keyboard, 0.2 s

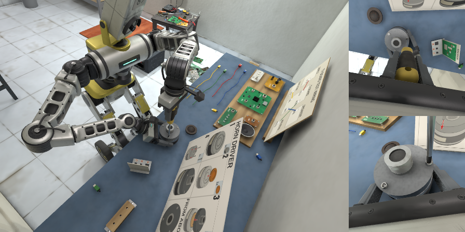R 49 733 494, 86 50 8, 9 0 -100, 92. L 43 546 458, 0 100 0, -58 0 -82, 32. Base. Camera 1538, 8 77 64, 99 -10 0

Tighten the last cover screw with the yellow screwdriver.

R> x4 L> d1 e25 x14
